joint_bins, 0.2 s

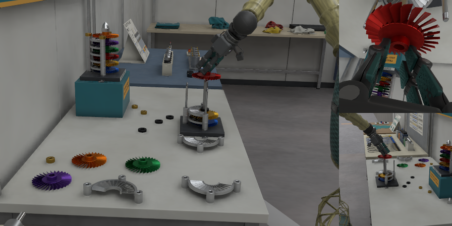R joints 158 45 29 138 -105 -66 108, 614 -291 254, 57 -29 -77, 46 89 0, 27. Torso joints 565. Base. Camera 637 1351 579, 6 -95 -30, -100 -8 3

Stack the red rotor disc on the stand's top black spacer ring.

125 131 122 131 117 130 133 0 128 128 128 128
